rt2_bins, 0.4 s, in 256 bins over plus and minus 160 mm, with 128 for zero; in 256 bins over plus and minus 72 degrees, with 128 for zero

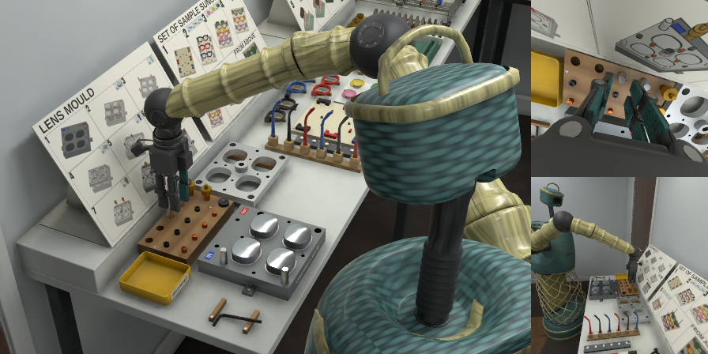R 868 45 92, -1 0 -100, 61 -80 -1, 29. Base. Camera -404 477 1115, 72 -37 -59, -47 -88 -1

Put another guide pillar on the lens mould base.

0 128 129 126 128 128 128 189 128 128 128
